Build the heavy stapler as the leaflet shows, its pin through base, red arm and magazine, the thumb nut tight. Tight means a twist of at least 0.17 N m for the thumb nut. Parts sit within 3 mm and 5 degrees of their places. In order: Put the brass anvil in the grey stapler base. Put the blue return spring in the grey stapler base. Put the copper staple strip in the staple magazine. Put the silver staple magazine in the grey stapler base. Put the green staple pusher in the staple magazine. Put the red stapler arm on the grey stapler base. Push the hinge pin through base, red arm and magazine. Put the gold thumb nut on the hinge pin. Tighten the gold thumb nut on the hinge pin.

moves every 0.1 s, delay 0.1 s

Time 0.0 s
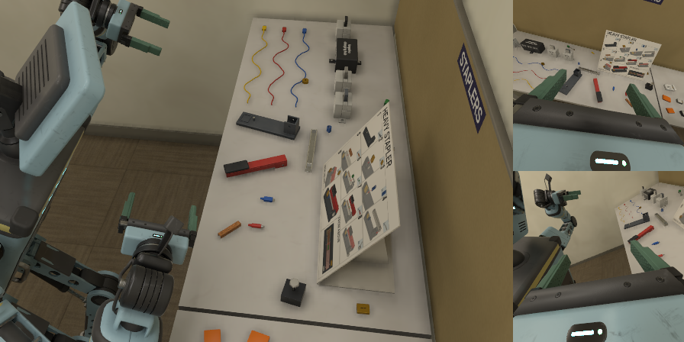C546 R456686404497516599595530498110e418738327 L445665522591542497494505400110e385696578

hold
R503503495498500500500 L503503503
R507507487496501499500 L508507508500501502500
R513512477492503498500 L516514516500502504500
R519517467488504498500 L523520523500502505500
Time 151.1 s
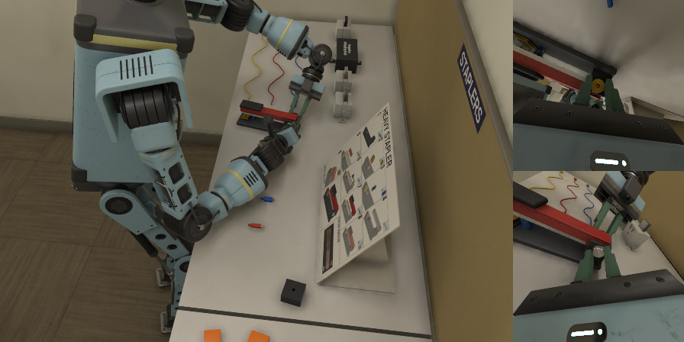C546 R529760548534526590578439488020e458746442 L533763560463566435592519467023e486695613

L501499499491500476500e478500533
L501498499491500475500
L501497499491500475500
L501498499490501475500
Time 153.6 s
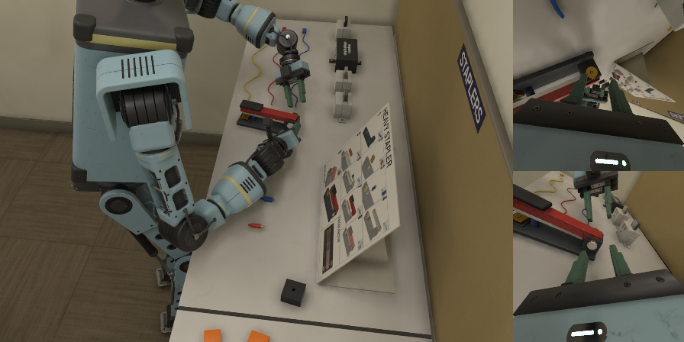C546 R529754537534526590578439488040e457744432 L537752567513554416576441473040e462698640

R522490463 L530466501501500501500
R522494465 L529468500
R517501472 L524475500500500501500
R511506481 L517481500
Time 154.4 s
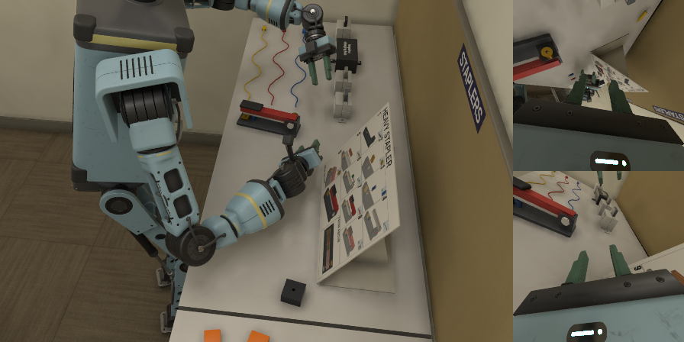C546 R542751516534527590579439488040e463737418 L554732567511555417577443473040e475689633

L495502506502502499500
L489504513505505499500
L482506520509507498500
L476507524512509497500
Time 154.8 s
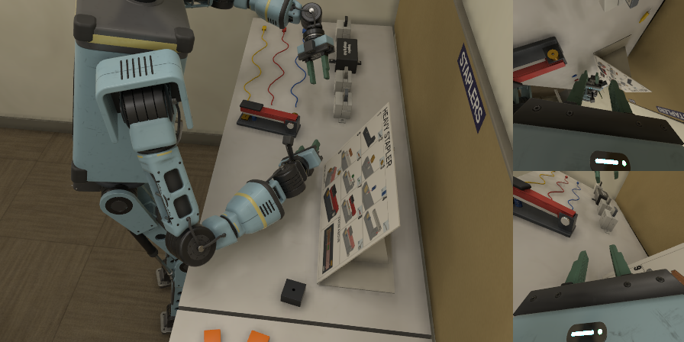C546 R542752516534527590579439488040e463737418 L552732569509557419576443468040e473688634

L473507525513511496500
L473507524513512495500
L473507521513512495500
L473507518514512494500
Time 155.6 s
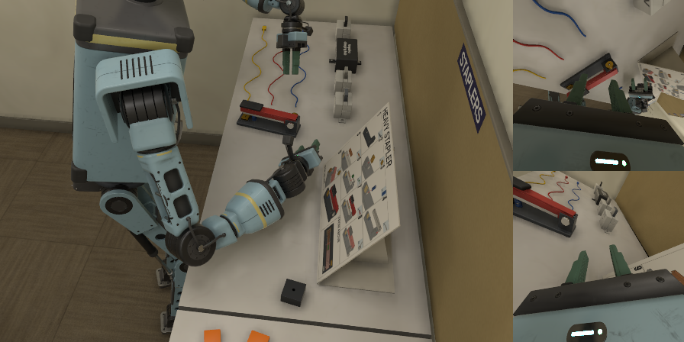C546 R542752516534527590579439488040e463737418 L529738587498584445549453426043e460679647

L479505503511512492500e489490508
L480505500511512491500
L481505497511511490500
L483505495510511490500
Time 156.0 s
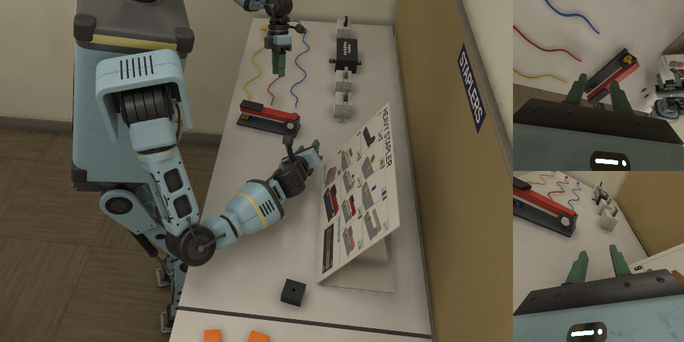C546 R542752516534527590579439488040e463737418 L520740588501592461528462412043e455675651

L485505492509512490500
L487506489509512490500
L490506486509511489500
L491506483508511488500
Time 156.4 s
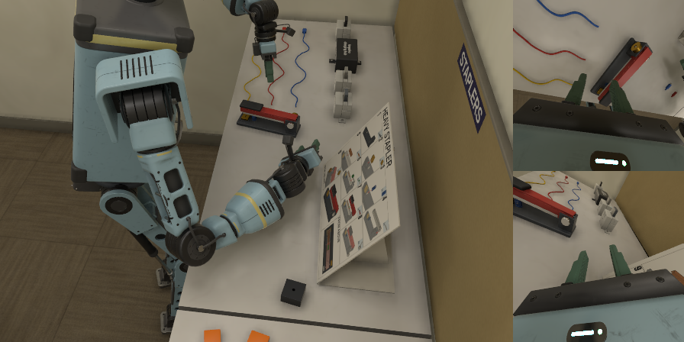C546 R542751516534527590579439488040e463737418 L513743585510596473507473404043e452675652

L493507481507511488500
L496507478507511488500
L499507474507512487500
L502507473506512487500
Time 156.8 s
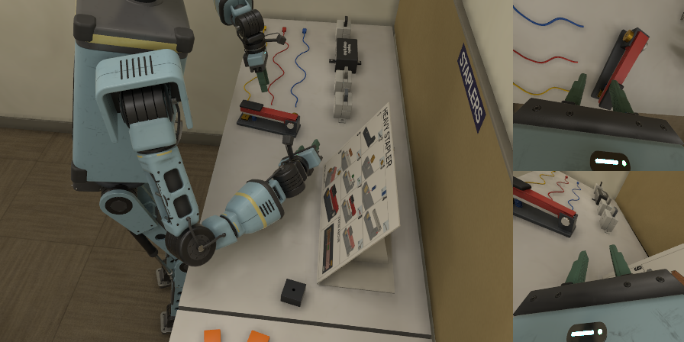C546 R542751516534527590579439488040e463737418 L510746577524595482486485402043e455677650

L504508472505511487500e519511486
L506508473504509488500
L506506478503507491500
L504504485502505494500
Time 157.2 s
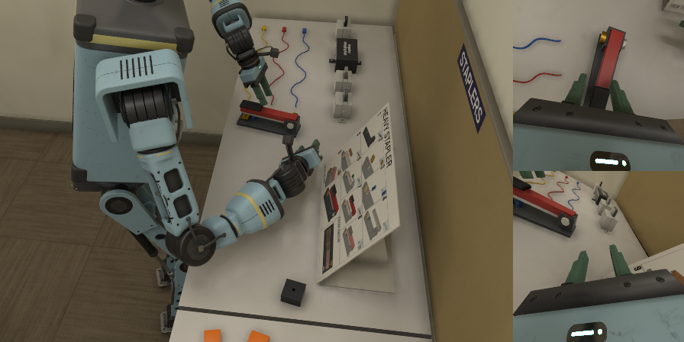C546 R542751516534527590579439488040e463737418 L511749565540590484468497405043e463683644

L502502493
L500501498500501499500
hold
hold
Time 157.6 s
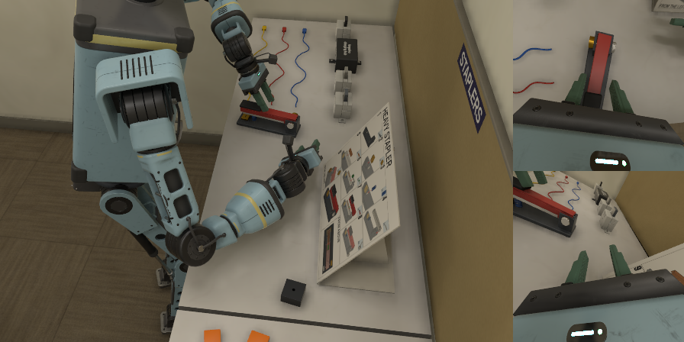C546 R542751516534527590579439488040e463737418 L512750560544588483463501407043e466685642

hold
L501505500
L502511500500499501500
L502514500499498501500
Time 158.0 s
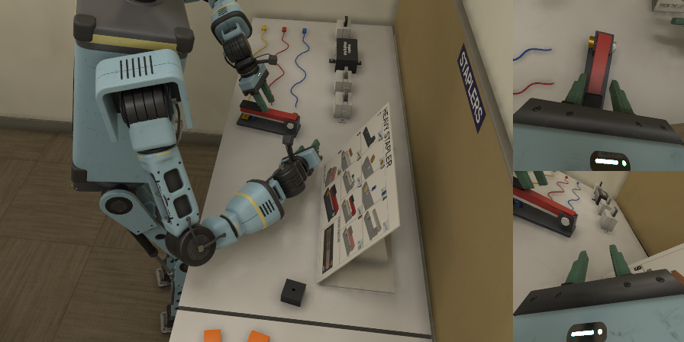C546 R542751516534527590579439488040e463737418 L512752560544588483463501407043e466686642

L502514499
L503513499500499500500
L502511500500499500500
L501506500
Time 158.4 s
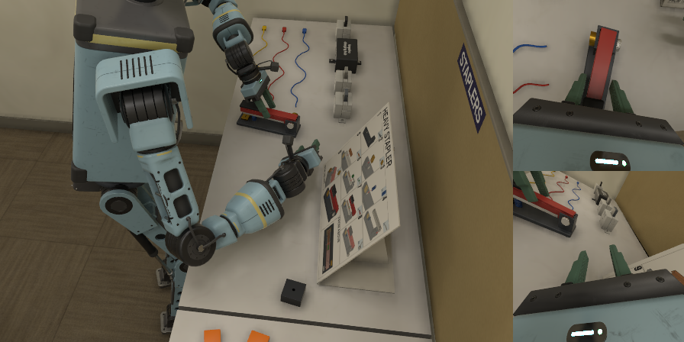C546 R542751516534527590579439488040e463737418 L513757560543589484465500406043e466689640

hold
L500500500
L500500500500500500481
hold
hold
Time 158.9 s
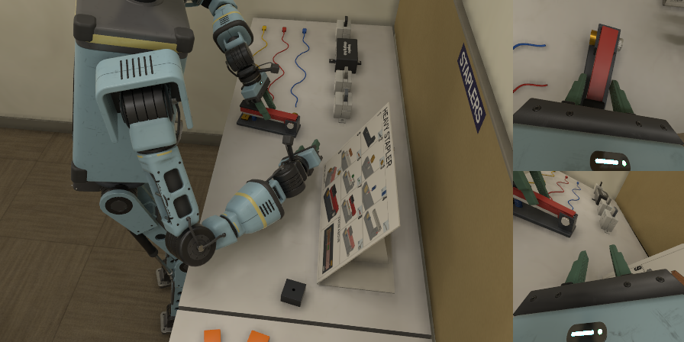C546 R542751516534527590579439488040e463737418 L513758560544588484466499406039e466690640

hold
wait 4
L500500500500500500516
hold
hold
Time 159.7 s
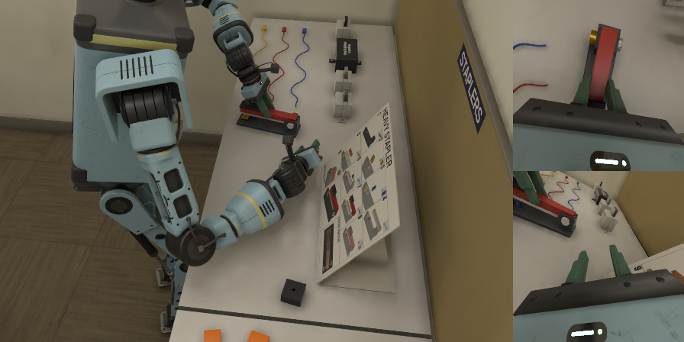C546 R542751516534527590579439488040e463737418 L513758560544588484466500406031e466690640

hold
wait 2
L499499500
L498492501e501493502
L497485501e501488504
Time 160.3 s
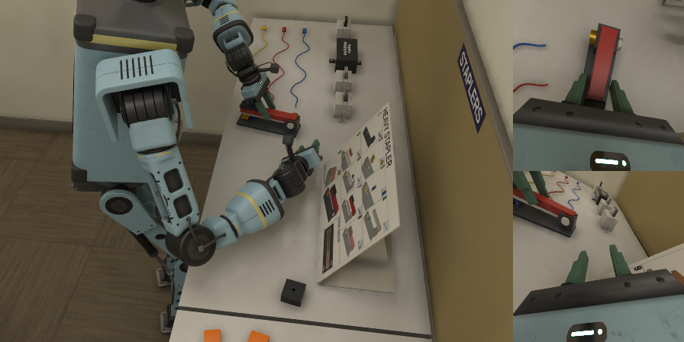C546 R542752516534527590579439488040e463737418 L513758560544589484466499406043e466690640

L496480502
L495476502
L494471502
L493468502
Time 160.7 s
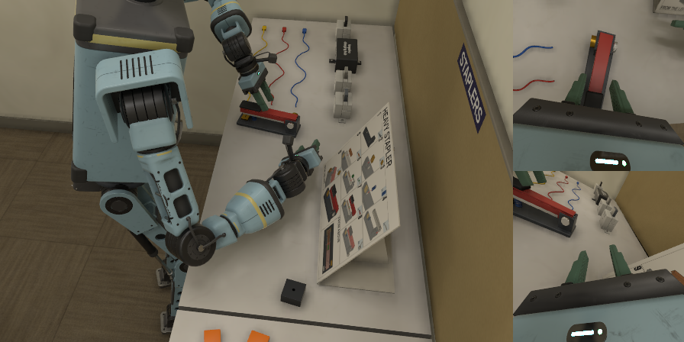C546 R542751516534527590579439488040e463737418 L511748561544588484466500406043e465685642

L494473502
L496481502e500486504
L498491501e501491502
L499497500
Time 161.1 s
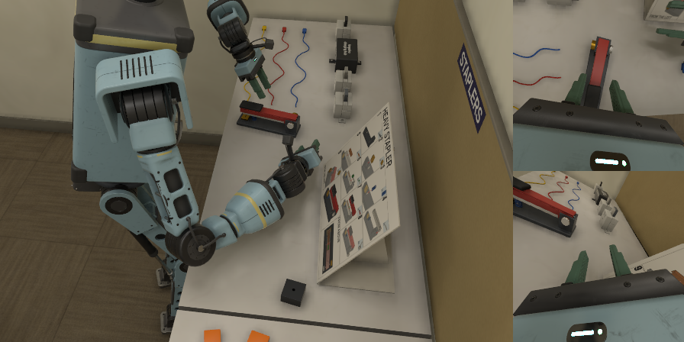C546 R541752516534527590579440488040e463737418 L509738562544588484466500406043e465679645

hold
hold
hold
hold
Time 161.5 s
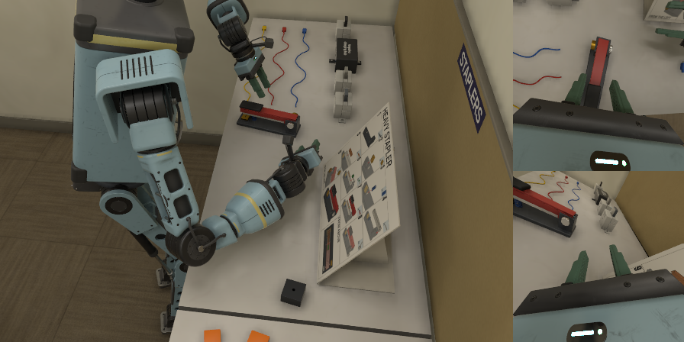C546 R542751516534527590579439488040e463737418 L509738562544588484466500406043e465678645

hold
hold
hold
hold
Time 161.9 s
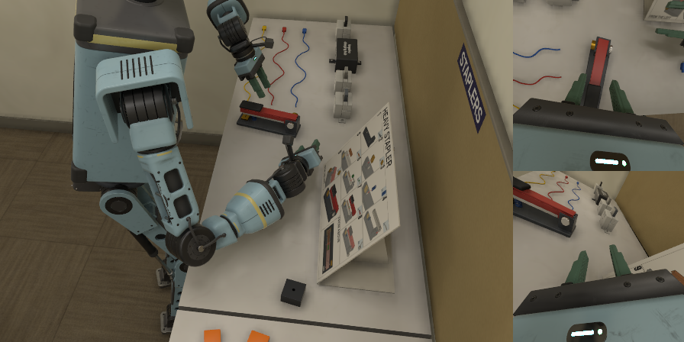C546 R542751516534527590579439488040e463737418 L509738562544588484466500406043e465678645

done
